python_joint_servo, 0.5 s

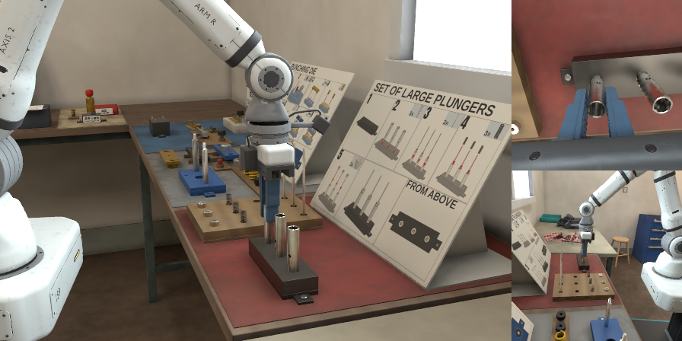R joints 1 20 116 0 45 -12, 517 -7 78, 0 0 -100, 18 -98 0, 18. Torso joints 363. Camera 403 -899 392, 10 96 -26, 99 -11 -2
arm.servo_j([0.016, 0.345, 2.019, 0.001, 0.781, -0.202])
arm.gripper.move(0.018)
torso.move(0.363)

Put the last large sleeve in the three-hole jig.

arm.servo_j([0.016, 0.345, 2.019, 0.001, 0.780, -0.202])
arm.gripper.move(0.029)
